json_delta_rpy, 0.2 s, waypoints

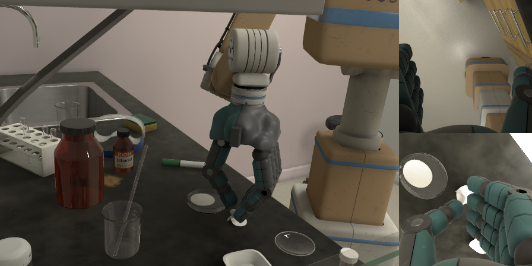R 398 -324 55, 4 2 -100, 26 96 3, 5, tips 0 -17 180, 43 13 184, 14 13 184, -14 13 184, -43 13 184. L 654 242 200, 0 0 -100, 0 -100 0, 156, tips 0 97 180, 43 -93 183, 14 -93 183, -14 -93 183, -43 -93 183. Camera 1059 -367 416, -94 -5 -34, -8 99 7

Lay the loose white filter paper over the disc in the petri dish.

{"right": {"position": {"x": 0.6, "y": 1.1, "z": -16.7}, "rotation": {"roll": -1.7, "pitch": 1.3, "yaw": 0.0}, "thumb": {"thumb_x": 0.0, "thumb_y": -0.2, "thumb_z": -0.1}, "index": {"index_x": 0.0, "index_y": 0.1, "index_z": 0.0}, "middle": {"middle_x": 0.0, "middle_y": 0.1, "middle_z": 0.0}, "ring": {"ring_x": 0.0, "ring_y": 0.1, "ring_z": 0.0}, "little": {"little_x": 0.0, "little_y": 0.1, "little_z": 0.0}}, "left": {"position": {"x": 0.0, "y": 0.1, "z": 0.0}, "rotation": {"roll": -0.1, "pitch": -0.1, "yaw": 0.0}}}
